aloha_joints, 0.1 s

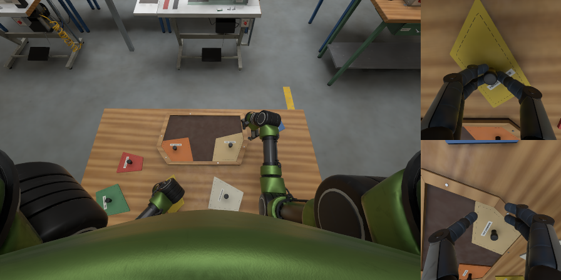R joints 3 -1 99 23 -65 143, 510 -205 947, -2 0 -100, -86 -50 2, 47, tips 0 -33 145, 12 32 146, -12 31 146. L joints -38 -39 116 -32 -95 -61, 186 204 885, -1 -6 -100, 19 98 -6, 12, tips 0 17 146, 12 -12 147, -12 -12 147. Torso joints 799. Base. Head 0 66. Camera 91 0 1781, 41 0 -91, 0 -100 0
[-0.667, -0.677, 2.026, -0.565, -1.659, -1.061, 0.09, 0.000, 0.017, 0.146, 0.012, -0.012, 0.147, -0.012, -0.012, 0.147, 0.056, -0.024, 1.724, 0.401, -1.140, 2.499, 0.37, 0.000, -0.033, 0.145, 0.012, 0.032, 0.146, -0.012, 0.031, 0.146, 0.799, 0.000, 0.000, 0.000, 0.001, 1.151]

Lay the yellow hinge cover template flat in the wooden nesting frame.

[-0.663, -0.681, 2.045, -0.567, -1.670, -1.072, 0.00, 0.000, 0.013, 0.144, 0.012, -0.009, 0.145, -0.012, -0.009, 0.145, 0.194, 0.077, 1.608, 0.331, -1.078, 2.608, 0.37, 0.000, -0.032, 0.145, 0.012, 0.032, 0.146, -0.012, 0.032, 0.146, 0.799, 0.000, 0.000, 0.000, 0.004, 1.152]
